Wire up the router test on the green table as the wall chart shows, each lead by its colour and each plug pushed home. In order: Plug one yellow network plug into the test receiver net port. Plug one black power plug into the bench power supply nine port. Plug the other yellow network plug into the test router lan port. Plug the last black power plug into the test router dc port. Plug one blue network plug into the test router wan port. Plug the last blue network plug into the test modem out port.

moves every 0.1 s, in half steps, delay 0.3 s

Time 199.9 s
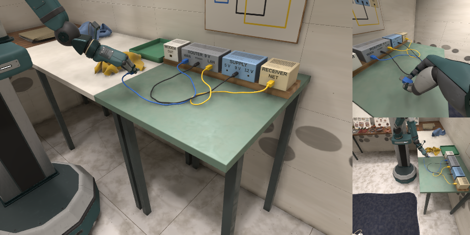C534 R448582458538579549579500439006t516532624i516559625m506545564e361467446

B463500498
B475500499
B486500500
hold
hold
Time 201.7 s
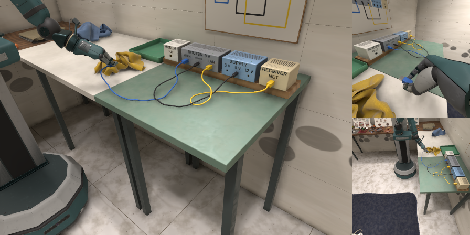C534 R426583477538579548579500438006t516532624i516559625m506545564e338467466

hold
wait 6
R524506495
R547514491500502500500
R573522487
R586526484500504500500i501492498
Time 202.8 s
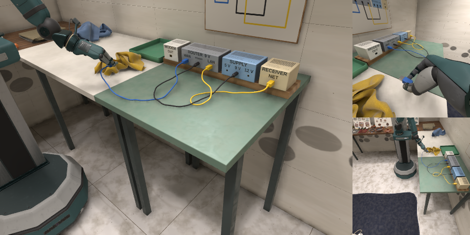C534 R426583477538579548579500438006t516532624i516559625m506545564e338467466

R591528483t501508498i502490497
R584530483500504498500t501509498i502489496m500500499
R559534487t501511497i502487495
R529536491t502513496i502487495
R510532494t502515496i502486495
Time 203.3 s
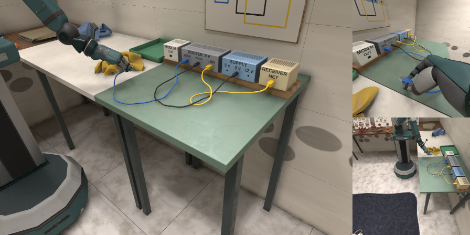C534 R445588474539579548577500437005t516532624i516559625m506545564e349477465

R503524497t501510498i501491497
R500516498t501506499i501494498
R500510498
Rm500500501
hold
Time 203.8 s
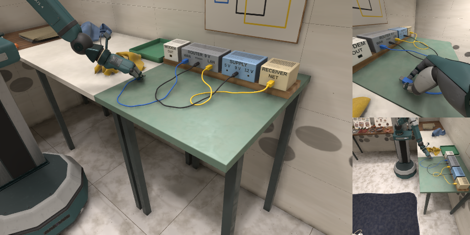C534 R453597472540579547577500436005t516532624i516558625m506545563e356487464

hold
hold
hold
R498500500
R498498500
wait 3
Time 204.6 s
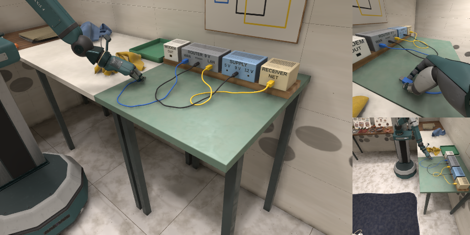C534 R453598472540579547577500436006t516531624i516558625m506545564e357488464

R496504499516512485500t501506498i501495498
R494508499530522470500t501505499m500500501
R492512498538524464500
R492512498538520462500t501506499i500494499
R494508499528514470500t501507498i500493498
R496506499517508480500m500500499
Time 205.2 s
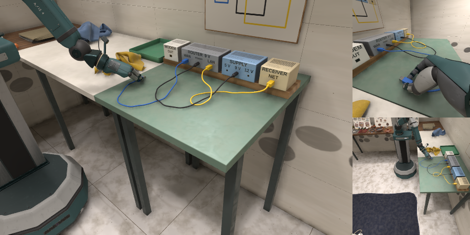C534 R453598472551569551571499430006t516531624i516559625m506545564e358489464

R498502500509504490500t500506498
R498502500t500503499i500497499m500500501
hold
Rm500499503
hold
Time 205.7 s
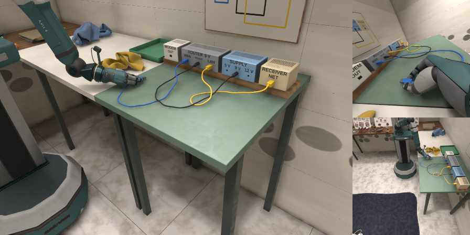C534 R453599472570544557563500423005t516531624i516558625m507545564e362498464

hold
hold
hold
R503486503t501505499i501495499
R506472508500498500500i501494499m500500499
R509456513t500506499i501494498
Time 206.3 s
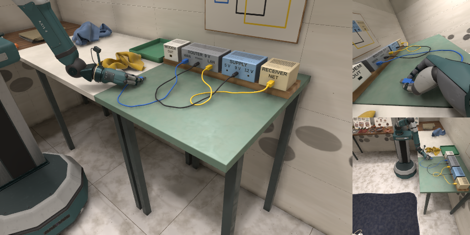C534 R453599472570544557563500423005t516531624i516559625m507544567e362498464

R514446520500496502500i501493498m500501499
R528440536494492507500
R543440552489488512500
R551448562486484515500
R555462563488484516500t501508498i501492498m500500499
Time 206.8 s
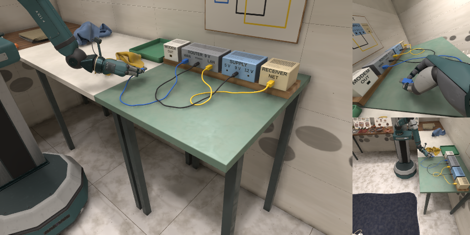C534 R455589475568545558565500424005t516531624i516558625m507544566e359492465

R552486556491488512500t501510497i501491497m500500498
R548508547494490507500t501511497i502489496
R544522538t501512496i502488495
R538528530500496500500t501514496i502487495
R532528522500496500500i502486495
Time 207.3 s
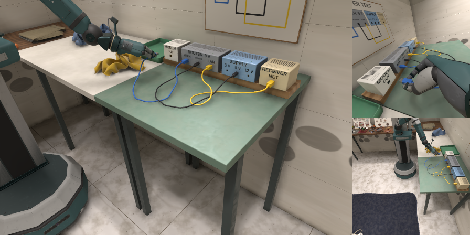C534 R468581490555558560574501432005t516532624i516558626m507545564e356488471

R525522516m500500499
R516514510t501512497i502488496
R509508506t501507498i501493497
Rt501506498i501494498
Rm500500501
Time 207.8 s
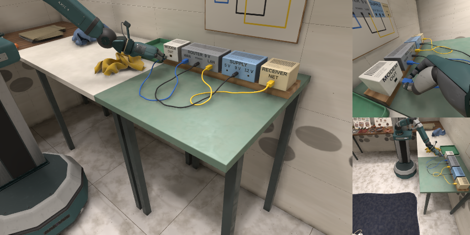C534 R477587497552559562576501435004t516532624i516558625m507545563e362498474

hold
Rt500506499
R500500500
hold
hold
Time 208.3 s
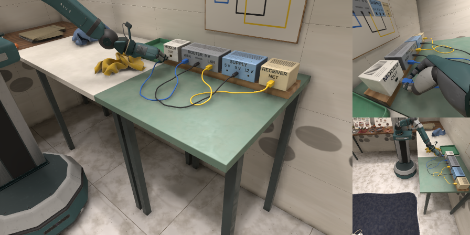C534 R478588498552559562576501435005t516532624i516558625m507545564e362500474

R503500503498498500500
R509500506496496499500
R510500511494496499500
R510500511
R510498511500498498500
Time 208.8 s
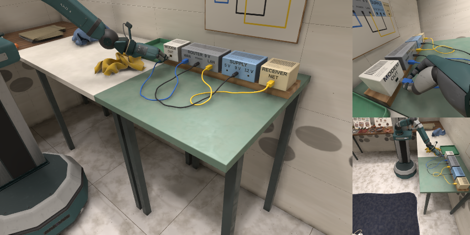C534 R478588498552559562576500436005t516531624i516558625m507545564e363501475

R506500510505502495500
R502500507511504488500
R501502504516506485500
R500502502515506487500t502508498i501492498
R500502502510504492500t502509497i501490497
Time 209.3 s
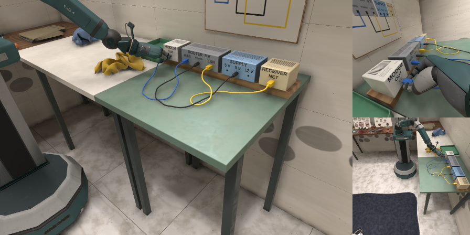C534 R481588501553557563577499436005t515532624i516558625m507545564e363503476

R501500502505502495500t503511497i502489496
Rt502512497i502487496m500500499
Rt502513496i502486495
Rt502514496
hold
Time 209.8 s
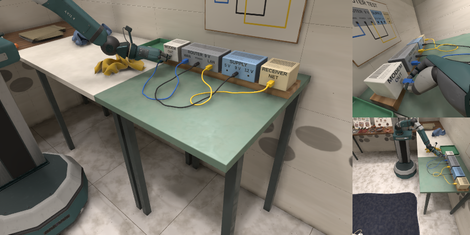C534 R481588501559547566575499434004t515532624i516558625m507545564e364505476

hold
Rt503521493i504479491m500500501
Rt504528489i505473487
R505500505t504528488i505472486
R506500508t504528488i505471486m500501499
R507500512500498500500i505471485
R509500514
R509498514
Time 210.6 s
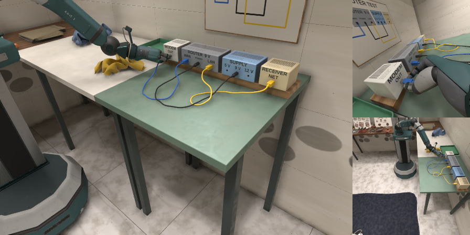C534 R481588501559547566575499434003t515533624i517558625m507545563e364506476

R511500515500498500500
R512500517
R512500517
hold
R507500512
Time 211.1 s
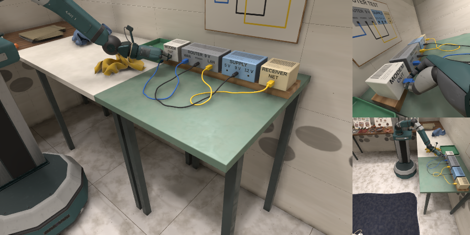C534 R482588502559547566575499434003t514534624i516558625m507546562e365507476

hold
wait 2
R502500507
R498500501
R496500499
R495500497500500500500t504528488
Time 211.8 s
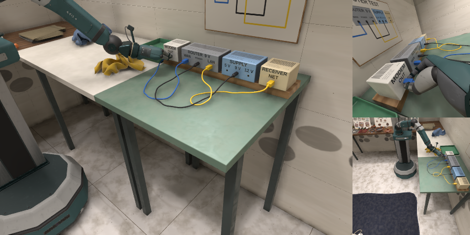C534 R482588503558547566575499434003t514534624i516558625m507546562e365507477

R495498497
R495498497
R495498497500500500500
hold
hold
Rt501515495i502485494
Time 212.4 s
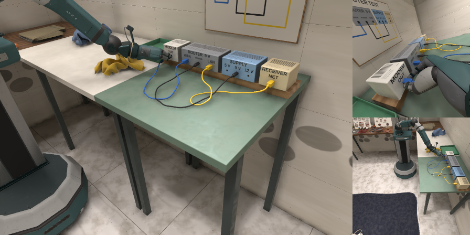C534 R482588502559547566575498434003t515534624i516558625m507546562e365506476

Rt499500500i500500501
Rt500498500i500502500
R495498495t500496500i500503500
R490498491t500491500i500510499m500500502
R483496486500502500500t500491500m500497504
R475492477t500496500i499506500m499498508
R471486468500504500500m499498508
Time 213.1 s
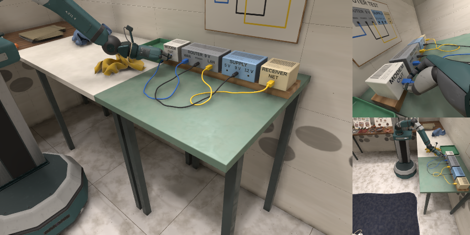C534 R482588502559547566575498434008t515530624i516561626m507546562e364506476

R466476463500506500500m500500506
R466464463m500500502
R471458468500504500500m500501502
R477460476500504500500
R485470484
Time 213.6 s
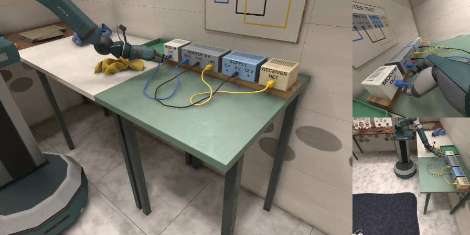C534 R475585495561547564573498432018t515524624i515570626m506542572e362498473

R490482489
R495492495m500500501
hold
hold
hold
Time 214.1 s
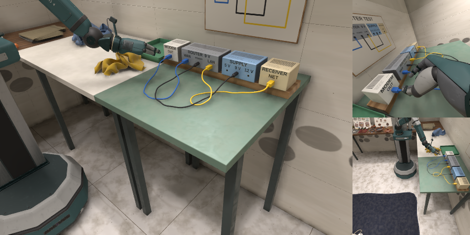C534 R470576489563547562571498430018t515524624i515570626m506543573e357489471

R500498500
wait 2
R500500500
R499496496t500495500i500505499
R490476475502504500500t500485500i500514499
R481452450502508500500
R478436439500510500500t500491500i500509500
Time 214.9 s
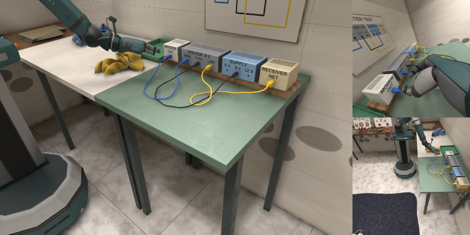C534 R469576489563547562571498430018t515524624i515570626m506543574e357488471

R478438439500510500500
R484456455
R491474471500504500500
R497488489
R499496496
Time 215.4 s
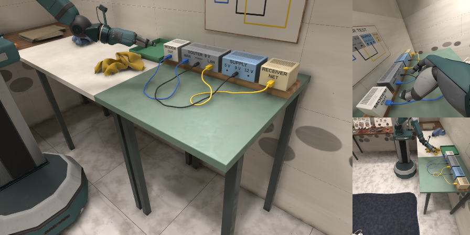C534 R465563476567547558566499425039t515509624i515584625m506543574e350479466

hold
hold
hold
hold
hold
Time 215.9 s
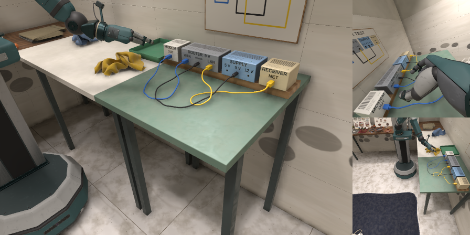C534 R464561474568547557565499424040t515509624i515584625m506543574e348476465

hold
hold
hold
hold
hold
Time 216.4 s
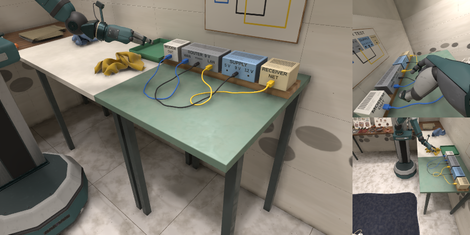C534 R464561474568547557565499424040t515509624i515584625m506543574e348476465

done
